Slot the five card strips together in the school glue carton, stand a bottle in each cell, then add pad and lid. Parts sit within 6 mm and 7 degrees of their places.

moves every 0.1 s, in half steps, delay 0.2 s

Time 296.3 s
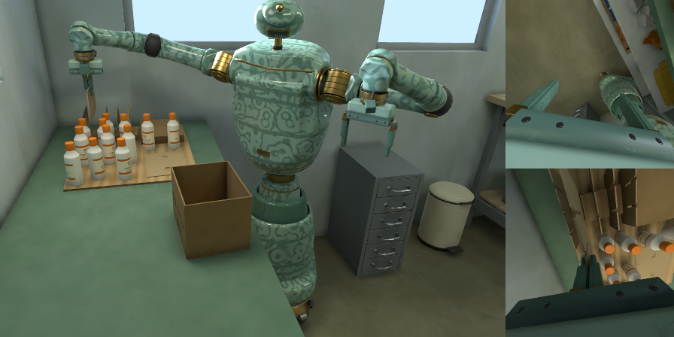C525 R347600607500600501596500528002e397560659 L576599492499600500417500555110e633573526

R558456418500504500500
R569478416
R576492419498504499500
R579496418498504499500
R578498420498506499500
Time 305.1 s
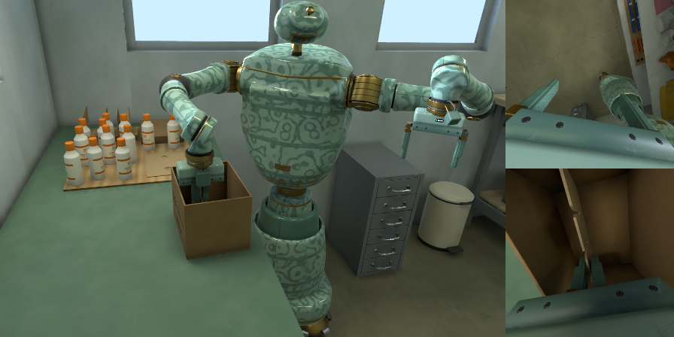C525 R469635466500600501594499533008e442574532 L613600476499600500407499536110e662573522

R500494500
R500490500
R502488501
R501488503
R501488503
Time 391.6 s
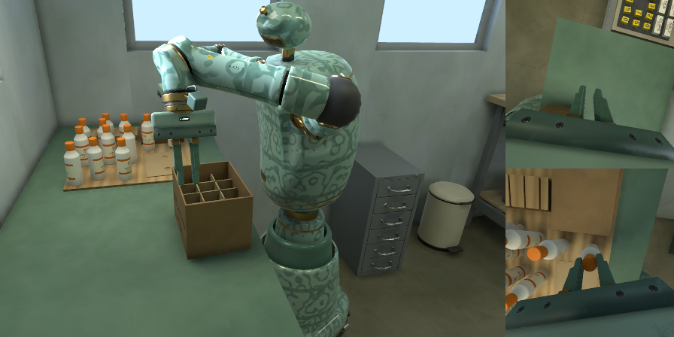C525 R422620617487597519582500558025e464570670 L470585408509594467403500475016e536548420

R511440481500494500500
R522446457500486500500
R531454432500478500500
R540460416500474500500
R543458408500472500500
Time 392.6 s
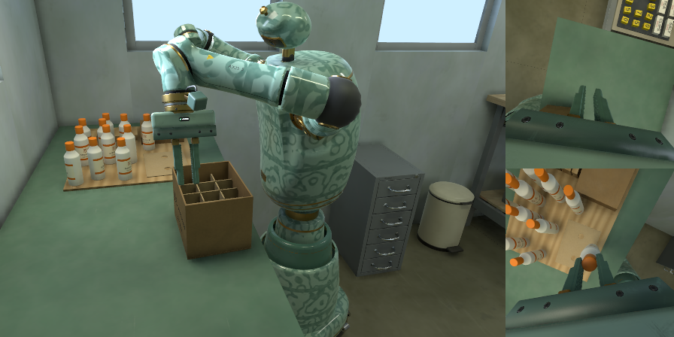C525 R436595586481597515559499581025e451554652 L470585408509594467403500475016e536548420

R546458403500470500500
R546456403497470501500
R546456403497470501500
R546460403498470499500
R547466402500470500500e501474402
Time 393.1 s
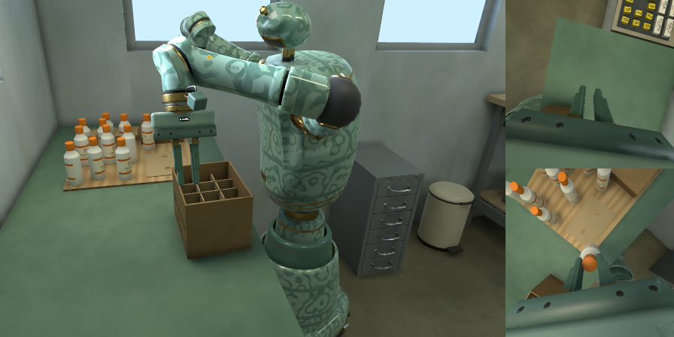C525 R449583559478597508533499594025e444542624 L470585408509594467403500475016e536548420

R547474399499468502500
R548482397497468501500
R548488397497468501500
R549496395498468499500
R549500395500468500500e527500400
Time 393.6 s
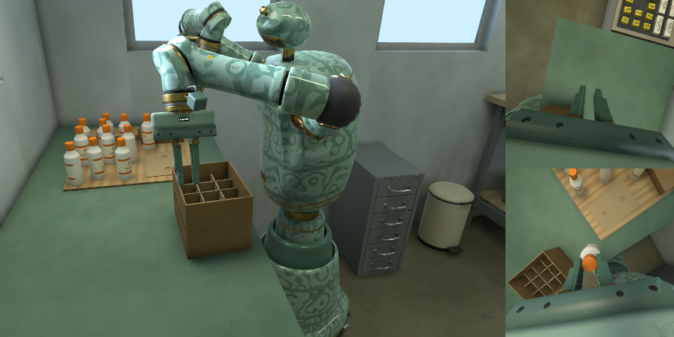C525 R460577536476597503509499600025e446536603 L470585408509594467403500475016e536548420

R548500397499468502500
R547502399497468501500
R546502403497470501500
R539500418497476501500
R530500434497480501500
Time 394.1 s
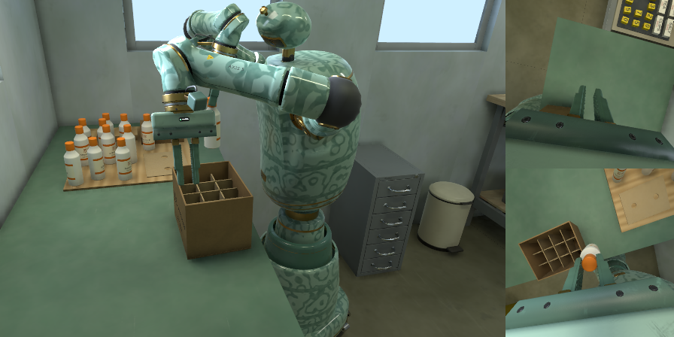C525 R474578507477597496478499598025e456535574 L470585408509594467403500475016e536548420

R519508457497486501500
R510516478
R503516492
R499512497500498500500
R500508500
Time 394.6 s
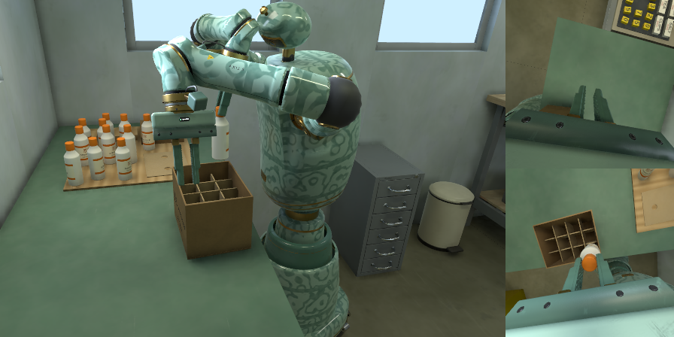C525 R478581497477597492468500595025e461537566 L470585408509594467403500475016e536548420

R502504501
hold
hold
R502508501
R504520501e489522495
R506528502501500498500e487526494
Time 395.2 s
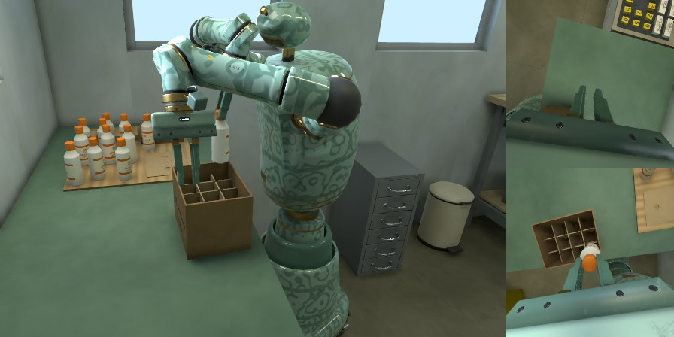C525 R478582497477597492467500594025e460537566 L470585408509594467403500475016e536548420

R504528501
R503528502
R503528502
R502528501
R501528503
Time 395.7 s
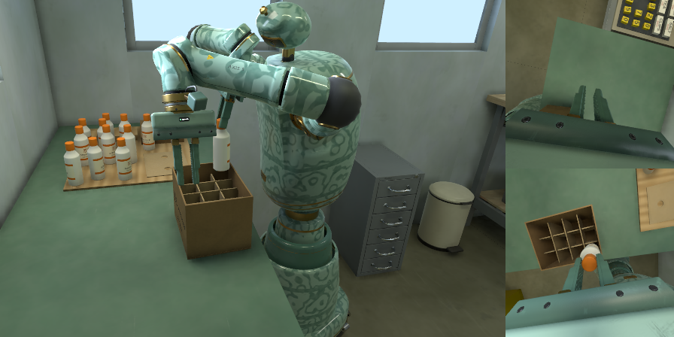C525 R479589497478597493467499595025e458542564 L470585408509594467403500475016e536548420

R501526503
R502522501
R502520501
R502526501
R502542501
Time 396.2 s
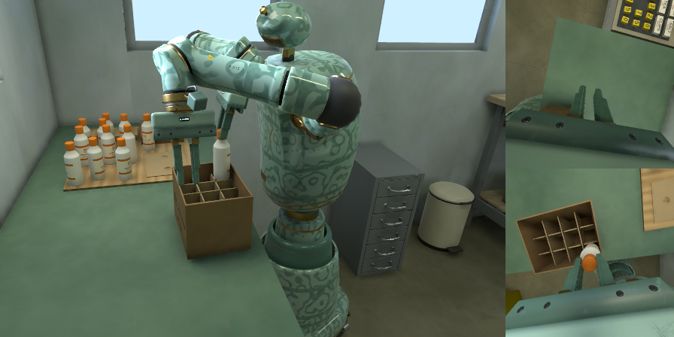C525 R479596497478597493467500594025e456547564 L470585408509594467403500475016e536548420

R502556501
R499564502
R500568500e487546494
R502566501e487552494
R502560501e492542494
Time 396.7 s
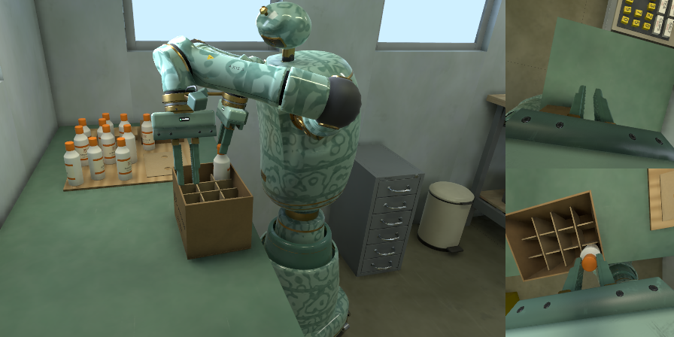C525 R479608497478597493467500595025e454554563 L470585408509594467403500475016e536548420

R502548501
R502534501
R501520503
R500512500
hold
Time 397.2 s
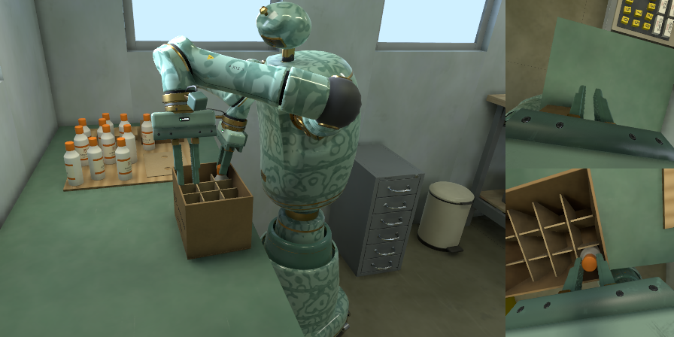C525 R479623497478597493467500595025e452563561 L470585408509594467403500475016e536548420

R500504500
L500500500
hold
R500498500
hold
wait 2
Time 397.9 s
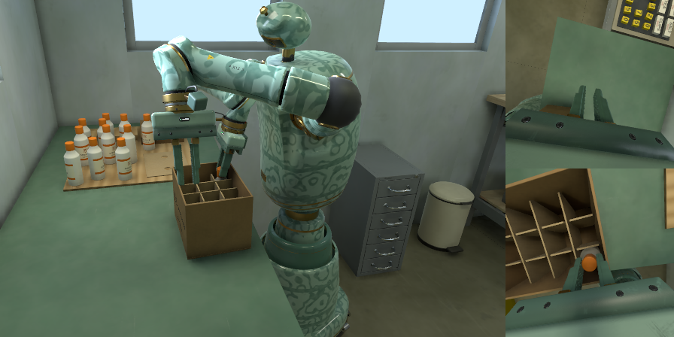C525 R479624497478597493467500595025e452564561 L470585408509594467403500475016e536548420

R502500501500500500510
R502500501500500500504
hold
R502494501
R502484501
R500466500
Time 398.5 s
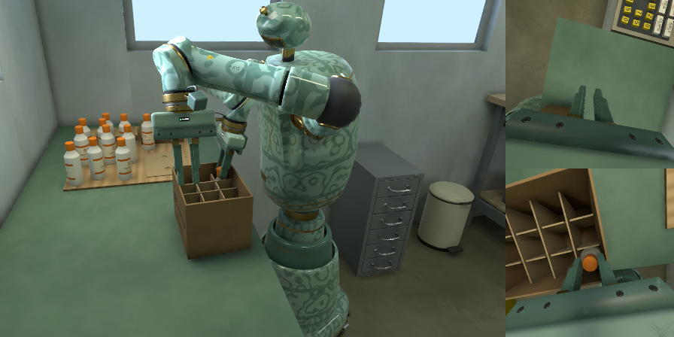C525 R479624497478597493467500595029e452564561 L470585408509594467403500475016e536548420

R500450500
R500444500
R502446501
R502458501
R502474501
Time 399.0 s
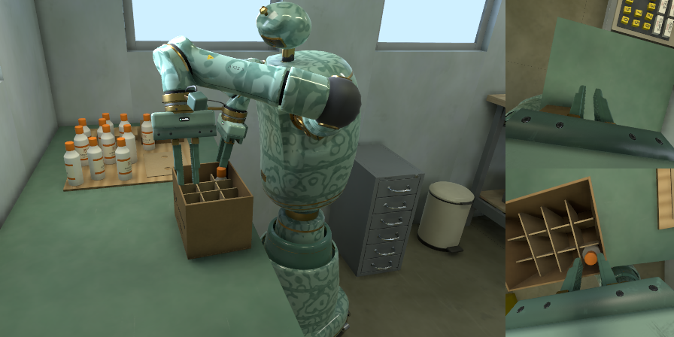C525 R479615497478597493467500595029e453558562 L470585408509594467403500475016e536548420

R500486500
hold
hold
hold
B500501503
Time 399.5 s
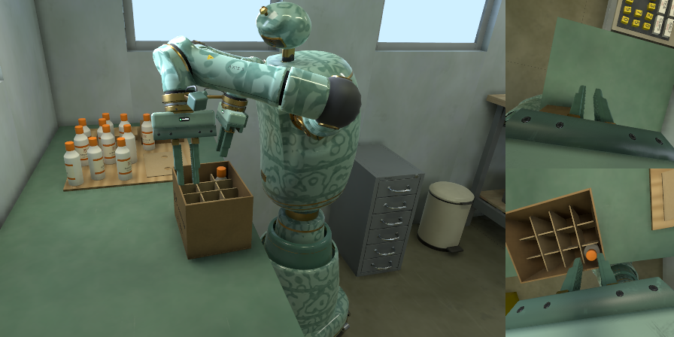C525 R479609497478597493467500595029e454553563 L470585408509594467403500475016e536548420

B500504514
R502500501 B501509531
B502514547
B502518559
B501520565
B501520564
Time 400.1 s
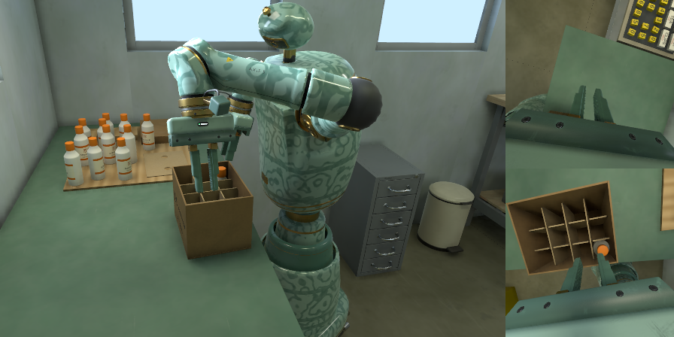C525 R485609488479597491460500592029e454554552 L482585399512594468406500467016e547548416

B502518558
B502513545
B501508529
hold
hold
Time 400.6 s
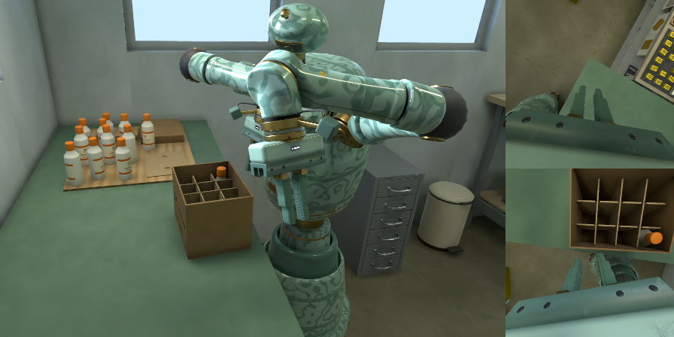C525 R503609467481597487442499581029e459554523 L519586379518594471415500448016e579548409

hold
hold
hold
hold
hold
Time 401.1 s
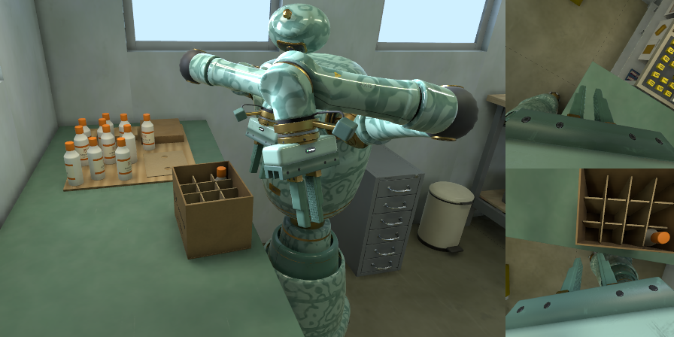C525 R504609465481597486440500580029e460554520 L523585378519594471416500446016e582548409

R488500507500502500500
R472500513499504502503
R448498523499508502500
R426498535499510504500
R409498542499512504500
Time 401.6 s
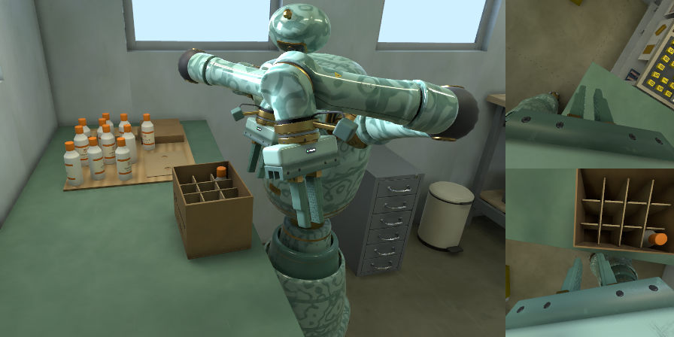C525 R502609466481597486441500581032e458553522 L523585378519594471416500446016e582548409

R399498545499514504500
R395498548499516504500e439504570
R395500548499516504503
R395500548498516506500
R395498548500516507500
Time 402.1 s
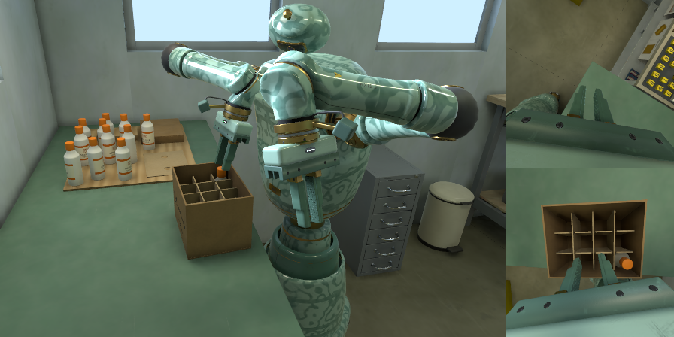C525 R479609477476596487451499587032e443552537 L523585378519594471416500446016e582548409

R395498548501516506500
R395498548499516504500
R394498547498516506500
R395498548500514507503
R397498549500514507500e483508568
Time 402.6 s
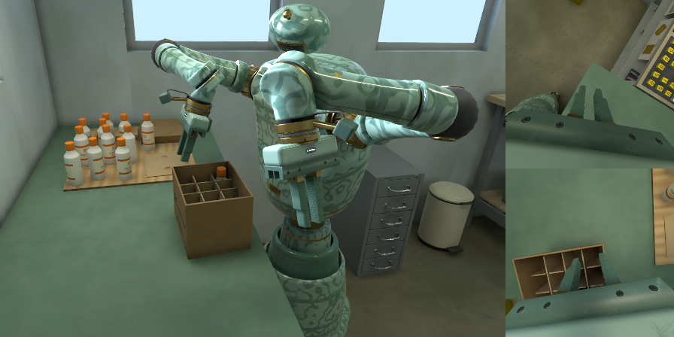C525 R451609489471595490463498593035e432552557 L523585378519594471416500446016e582548409

R395498548498516506500
R395498548499516504500
R395498548499516504503
R397498546498516506500
R397498546498516506500
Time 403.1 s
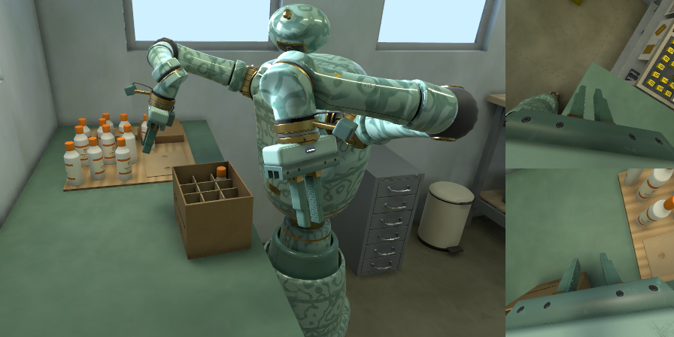C525 R421609502465594494478498597041e427554578 L522585378519594471416500446016e582548409

R397498549498514506500
R397496549498514506500
R395496548500516507500
R397498546500516507504
R397498546498514506500
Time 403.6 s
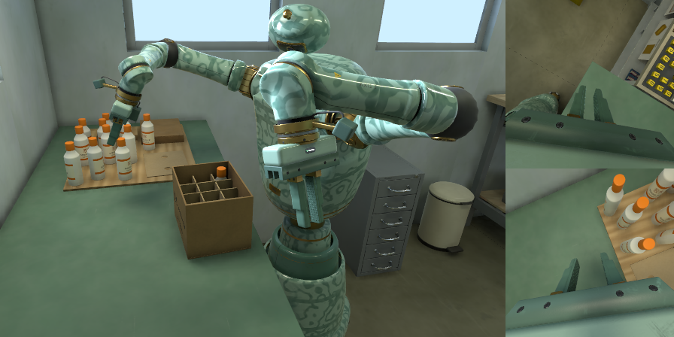C525 R394609515461592498491499600041e426557588 L523585378519594471416500446016e582548409

R398498547498514506500
R402498545498514506500
R409498542498514506500
R424500533499512504500
R444506525499508504500
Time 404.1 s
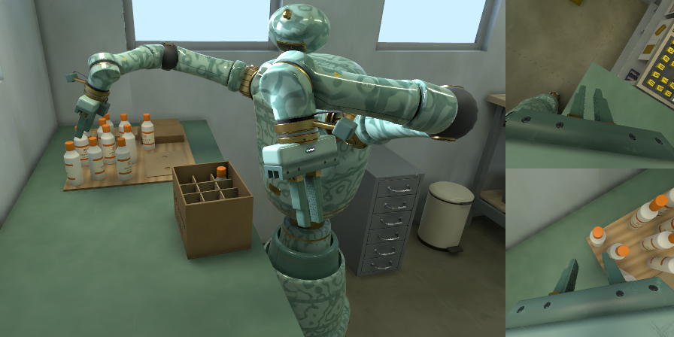C525 R369609525457590502503499600045e426559589 L523585378519594471416500446016e582548409

R468514512
R487520505
R497522501
R500520500
R501512498
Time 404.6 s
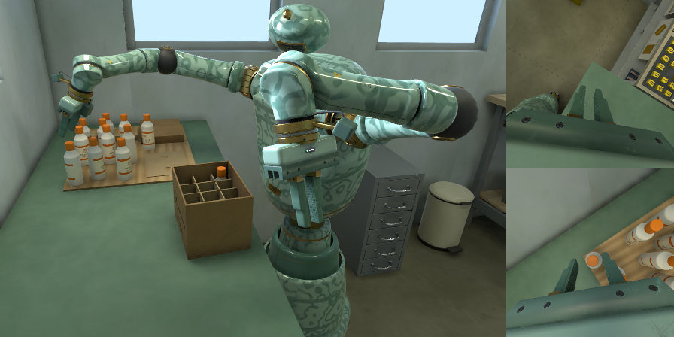C525 R356612531455589504509500600045e425562587 L523585378519594471416500446016e582548409

R501506498
hold
R502500501500502500500
hold
hold
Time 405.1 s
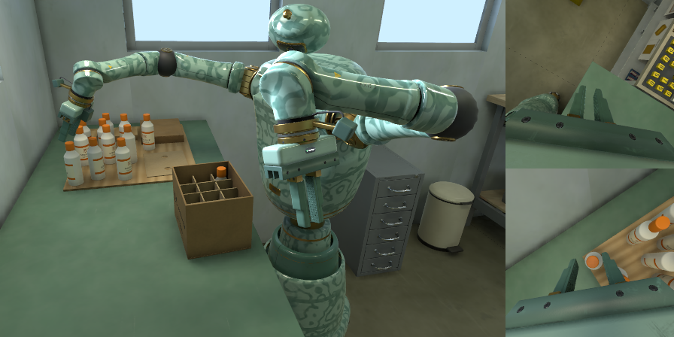C525 R356615531455589504509500600045e425564587 L523585378519594471416500446016e582548409

R503506502
R504518505
R502530504
R501534503
R502528501
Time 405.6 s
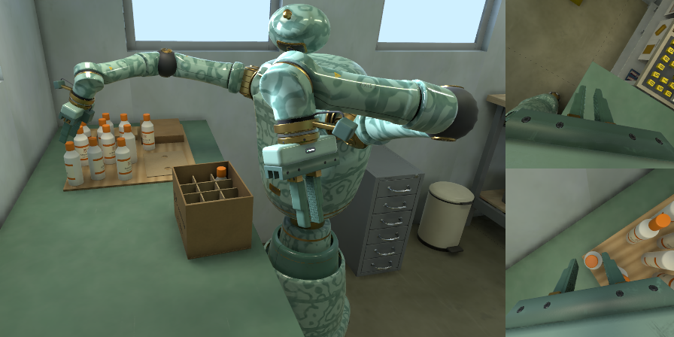C525 R357617532455589505510500599045e424565587 L523585378519594471416500446016e582548409

R502518501
R502508501
hold
hold
R500500500500500500460
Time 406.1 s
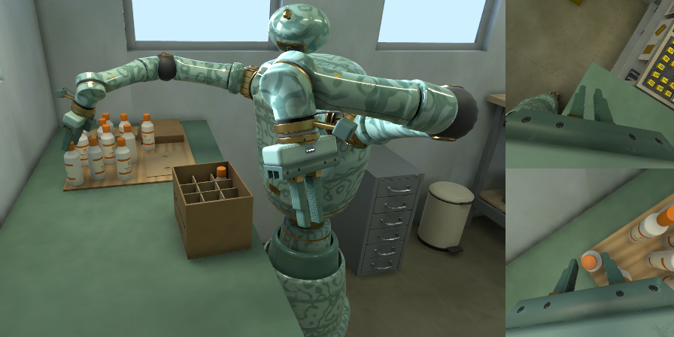C525 R357623532455589505510500599045e424568588 L523585378519594471416500446016e582548409

R500500500500500500460
R502500501500500500467
R502498501
hold
hold
hold
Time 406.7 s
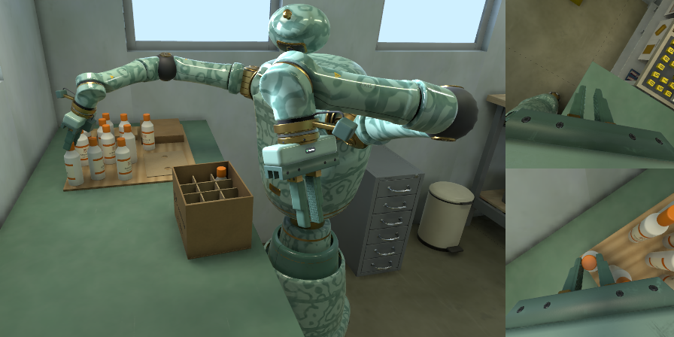C525 R357623532455589505510500599025e424568588 L522585378519594471416500446016e582548409

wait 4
R501498498
hold
hold
R502498501
R502496501
R502486501
R502470501
R503452499
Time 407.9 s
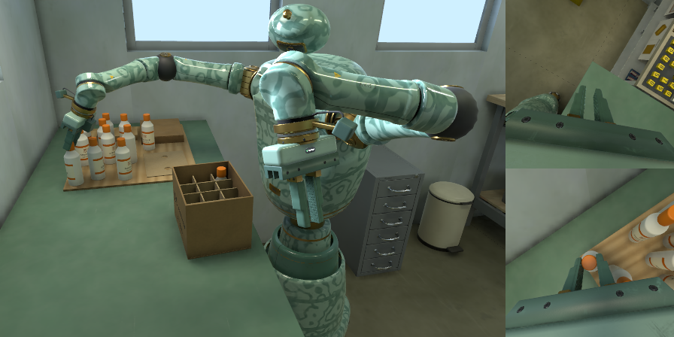C525 R357623531455589505510500599025e424568587 L522585378519594471416500446016e582548409

R507440497500498500500
R523442487500496500500
R541452475500496500500e505480503
R561456459500494500500
R575456449500492500500
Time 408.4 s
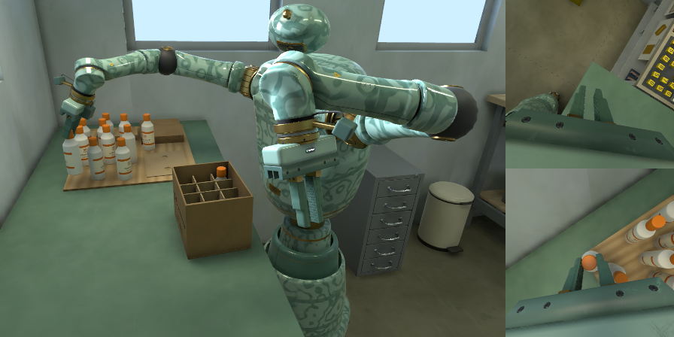C525 R359612530455589504509500600025e425562588 L522585378519594471416500446016e582548409

R584452443500490500500
R587450443500490500500
R587450443500490500500
R586452444500490500500
R586452444500490500500
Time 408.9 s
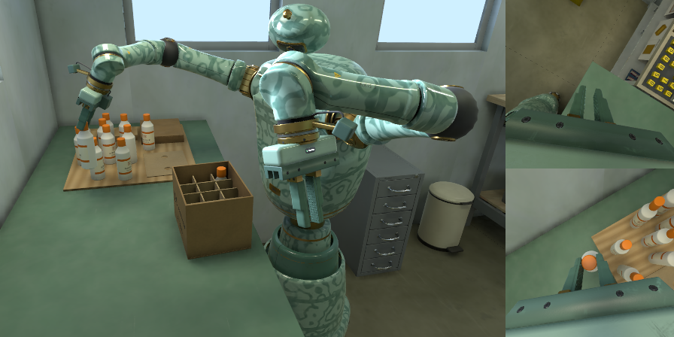C525 R378600518455589501502500600025e427554586 L523585378519594471416500446016e582548409

R587450443500490500500
R589450444500490500500
R587452446499490497500
R587454443498488499500
R588458441500488500500
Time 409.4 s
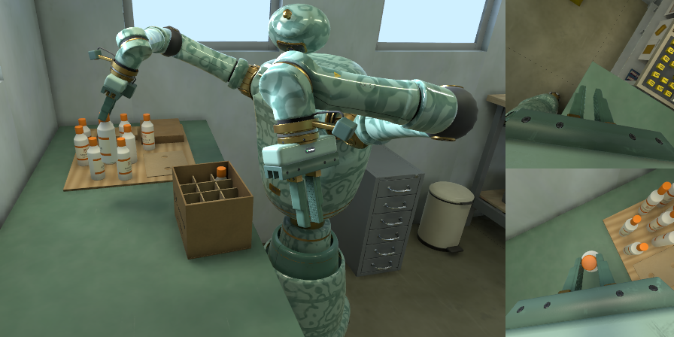C525 R400587503454589497492500600025e431544577 L522585378519594471416500446016e582548409

R591466441500490500500e524478444
R594472440500490500500
R594484440500488500500
R594492440500488500500
R595498438498488499500
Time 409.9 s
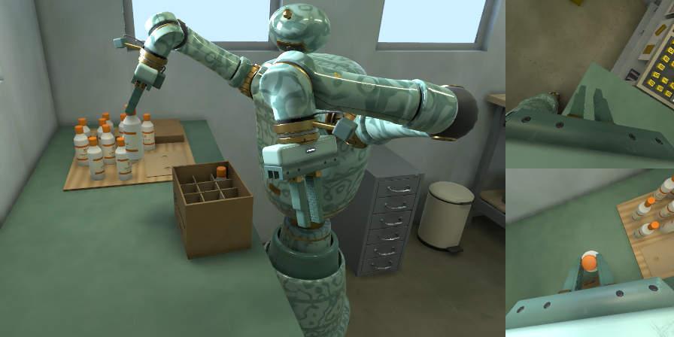C525 R423578488455589493483500599025e437537563 L523585378519594471416500446016e582548409

R594500440497488501500
R594500440499490502500
R589500444500490500500
R574500451500490500500e537506445
R559502463498492499500e528508459
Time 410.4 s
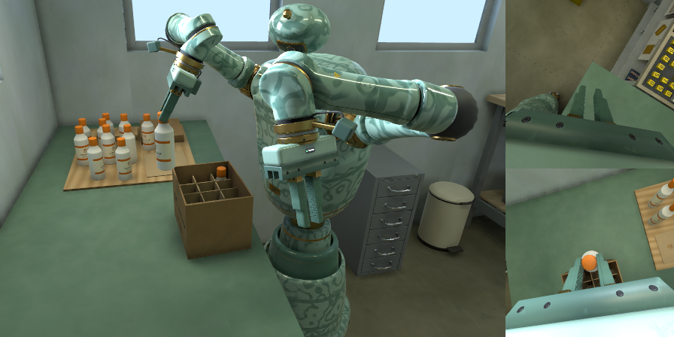C525 R448577472456589488473500596025e447534546 L522585378519594471416500446016e582548409

R537510477
R521514487
R508516496500498500500
R503514499
R502508501
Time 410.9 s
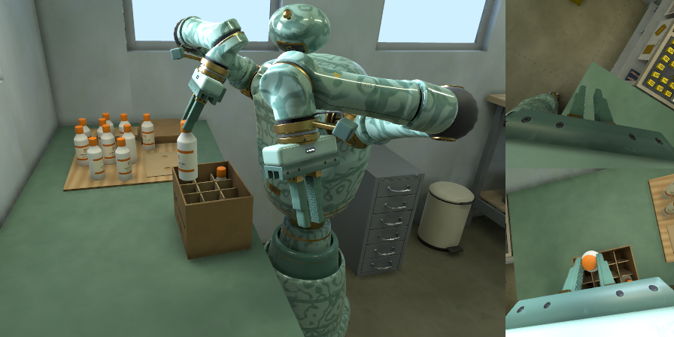C525 R461579463457589486468500595025e454535536 L523585378519594471416500446016e582548409

R502504501
hold
hold
hold
R502506504
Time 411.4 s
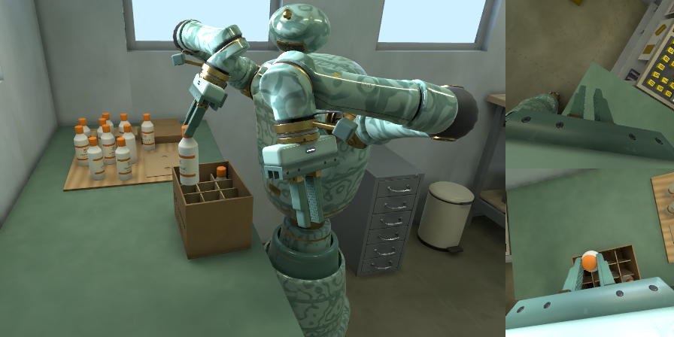C525 R461582462457589485467500595025e453536536 L523585378519594471416500446016e582548409

R506518506
R507526507
R507528504
R503528502
R502528501
R499528502
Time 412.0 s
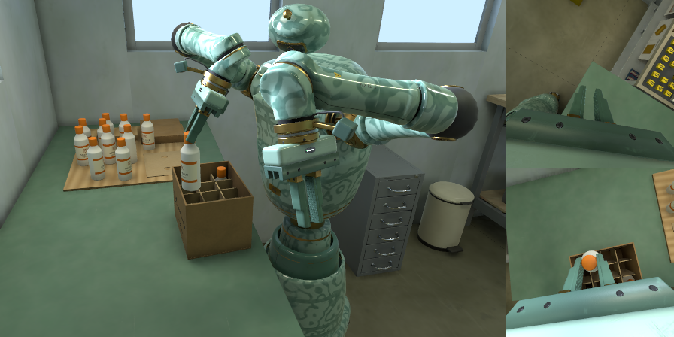C525 R462587463457589485467500595025e452539536 L523585378519594471416500446016e582548409

R499528502
R500524500
R502520501
R502522501
R502528501
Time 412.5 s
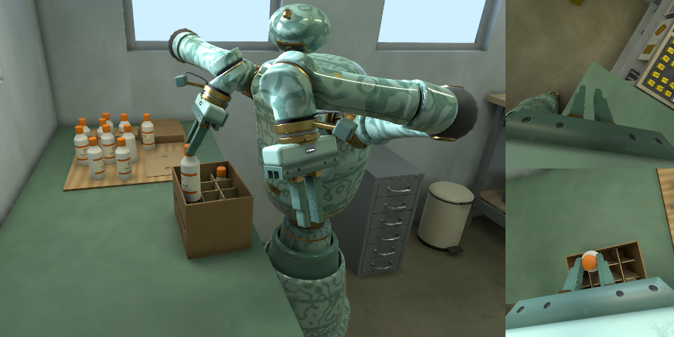C525 R462594463457589485468500595025e450543534 L523585378519594471416500446016e582548409

R502542501e490532491
R501556503
R499566502
R500566500
R502564501
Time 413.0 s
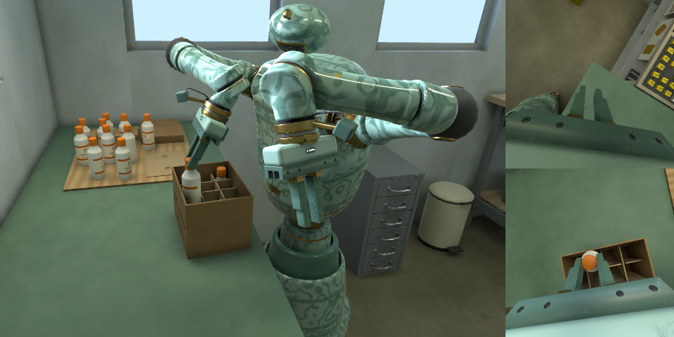C525 R462606463457589485468500595025e447551532 L523585378519594471416500446016e582548409

R502560501
R501548503
R502534501
R502520501
R502512501
